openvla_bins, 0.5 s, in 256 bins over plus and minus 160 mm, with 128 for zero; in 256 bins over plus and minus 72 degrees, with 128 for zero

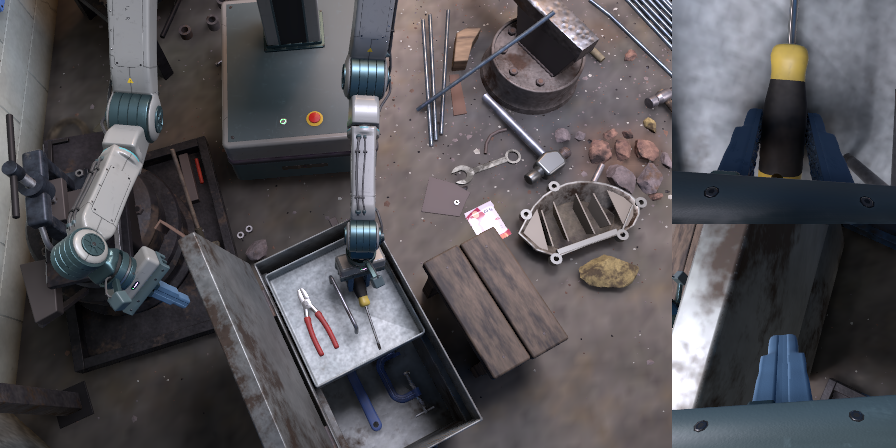R -290 143 1084, 63 45 63, -63 77 9, 0. L 55 149 1444, -1 59 81, -95 25 -20, 33. Camera 1703, -3 -34 -94

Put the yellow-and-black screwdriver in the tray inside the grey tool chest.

128 128 128 128 128 128 0 128 128 128 128 128 128 129
